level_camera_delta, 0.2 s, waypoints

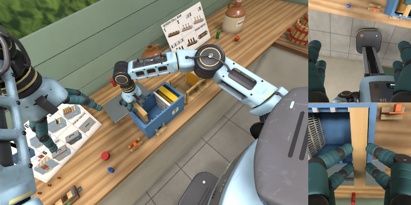R -178 594 411, 0 100 0, -76 0 -65, 16, tips 19 -16 130, 19 16 131, -19 16 131, -19 -16 131. L -248 295 171, 0 100 0, 65 0 76, 112, tips 19 66 131, 19 -66 131, -19 -66 131, -19 66 131. Base. Camera 1673, -12 81 57, 99 15 0

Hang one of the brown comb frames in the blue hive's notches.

R500549499500500500485t500511496i500481492m500481492r500519492 L500500500500500500500 B500500500
